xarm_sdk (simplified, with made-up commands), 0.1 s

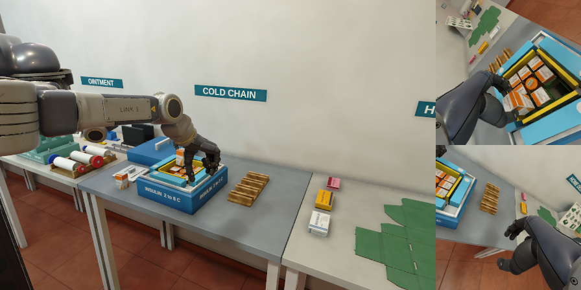R 383 -390 252, 0 0 -100, 100 1 0, 47, tips 15 16 124, 23 78 125, 7 78 125, -10 40 66, -21 39 59. L 566 -21 161, 8 10 -99, -30 95 7, 33, tips 16 -22 124, 23 -71 125, 7 -71 125, -10 -43 56, -22 -42 51. Base. Camera -9 -896 589, 62 69 -36, 74 -67 0
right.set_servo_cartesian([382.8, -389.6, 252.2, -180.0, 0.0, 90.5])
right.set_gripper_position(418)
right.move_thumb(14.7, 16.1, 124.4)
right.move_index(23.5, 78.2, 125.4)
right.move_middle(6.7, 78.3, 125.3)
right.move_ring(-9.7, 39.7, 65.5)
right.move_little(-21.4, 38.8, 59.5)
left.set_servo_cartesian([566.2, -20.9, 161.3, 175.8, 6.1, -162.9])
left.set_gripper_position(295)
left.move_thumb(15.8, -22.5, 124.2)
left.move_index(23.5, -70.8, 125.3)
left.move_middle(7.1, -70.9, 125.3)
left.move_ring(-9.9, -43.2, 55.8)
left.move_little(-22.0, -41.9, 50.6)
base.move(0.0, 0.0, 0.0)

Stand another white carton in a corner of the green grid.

right.set_servo_cartesian([383.9, -390.0, 251.6, -179.9, 0.0, 90.5])
right.set_gripper_position(421)
right.move_thumb(14.8, 15.8, 124.4)
right.move_index(23.5, 78.4, 125.5)
right.move_middle(6.6, 78.4, 125.3)
right.move_ring(-9.8, 39.6, 65.5)
right.move_little(-21.2, 38.8, 59.5)
left.set_servo_cartesian([569.2, -23.2, 137.4, 173.4, 3.5, -163.1])
left.set_gripper_position(162)
left.move_thumb(16.2, -34.0, 121.5)
left.move_index(22.6, -65.3, 124.2)
left.move_middle(6.9, -65.9, 124.0)
left.move_ring(-10.0, -43.4, 55.8)
left.move_little(-21.7, -41.9, 50.5)
base.move(0.2, 0.0, 0.0)
